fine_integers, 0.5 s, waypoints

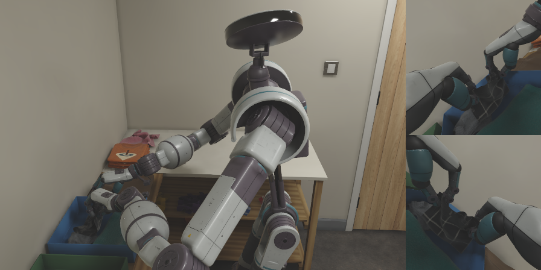R 671 -74 909, 50 16 -85, 81 26 52, 0, tips 27 55 151, 30 74 156, 6 68 155. L 648 55 928, 46 -21 -86, -79 36 -50, 0, tips 25 -50 152, 31 -70 154, 7 -64 150. Base. Camera 134 1260 1815, 7 -91 -41, -100 -7 0
67087,-7430,90920,16213,22190,6227,0,2702,5464,15077,3027,7424,15614,618,6842,15458,64754,5549,92839,-15104,23436,-6309,0,2534,-5018,15219,3061,-7026,15402,664,-6380,15040,0,0,0

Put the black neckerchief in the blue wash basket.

65377,-7505,88555,16494,22057,6009,0,2826,6324,14735,2987,6772,15436,623,6782,15441,61978,5540,89036,-15047,23791,-6018,0,2837,-6354,14719,2970,-6171,15128,667,-6235,14969,1,5,4
